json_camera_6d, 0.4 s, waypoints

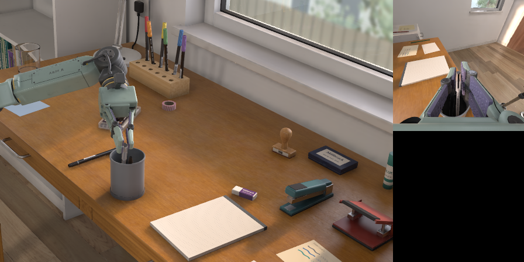R -160 23 1463, 21 76 -62, -96 6 -26, 10. Camera 838, 5 -89 -45
{"arm": {"position": [-0.160, 0.023, 1.463], "rotation": [0.160, -0.650, -0.743, -0.965, 0.056, -0.257], "gripper": 0.010}}

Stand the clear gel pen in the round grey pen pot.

{"arm": {"position": [-0.160, 0.025, 1.465], "rotation": [0.160, -0.648, -0.745, -0.965, 0.056, -0.256], "gripper": 0.026}}
